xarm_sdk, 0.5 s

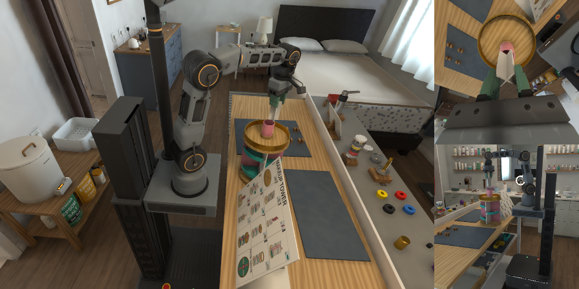R 393 220 445, 1 0 -100, -69 -72 0, 31. Base. Camera 196 -631 900, -4 77 -64, 100 7 3
arm.set_servo_cartesian([393.3, 219.9, 445.5, -179.7, -0.4, -43.9])
arm.set_gripper_position(281)
base.move(0.0, 0.0, 0.0)

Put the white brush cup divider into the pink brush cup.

arm.set_servo_cartesian([383.3, 234.6, 427.8, -179.7, -0.1, -44.8])
arm.set_gripper_position(227)
